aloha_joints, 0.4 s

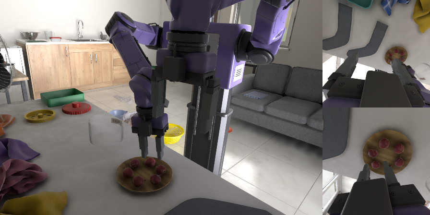R joints 102 -6 56 67 -38 -71 62, 507 90 877, -5 10 -99, 30 -95 -11, 39. L joints 132 12 21 62 2 -89 38, 625 241 1074, 0 0 -100, 0 -100 0, 94. Torso joints 761. Base. Camera 963 430 1234, -77 -54 -35, -58 81 5
[2.304, 0.218, 0.362, 1.090, 0.027, -1.546, 0.670, 1.00, 1.779, -0.101, 0.978, 1.171, -0.655, -1.234, 1.084, 0.41, 0.761, 0.000, 0.000, 0.000]

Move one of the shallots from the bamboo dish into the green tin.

[2.303, 0.219, 0.362, 1.090, 0.027, -1.545, 0.669, 1.00, 1.690, -0.177, 0.961, 1.041, -0.675, -1.209, 1.030, 0.41, 0.761, 0.000, 0.000, -0.001]
